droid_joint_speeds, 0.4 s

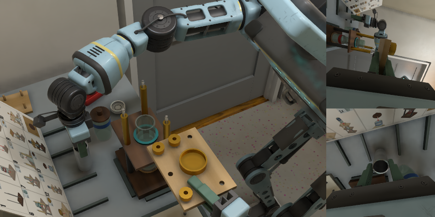R joints 129 13 -108 39 107 -84 24, 701 -195 96, 0 0 -100, 1 -100 0, 41. L joints 89 59 -45 107 144 -41 30, 545 161 308, 24 -97 0, -1 0 100, 10. Torso joints 311. Camera 793 544 1066, -28 -59 -75, -90 43 -1

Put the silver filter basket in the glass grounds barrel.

[0.08, 0.03, 0.03, 0.06, 0.00, -0.07, 0.03, 0.72, 0.00, 0.00, 0.00, 0.00, 0.00, 0.00, 0.00, 1.00, 0.000]
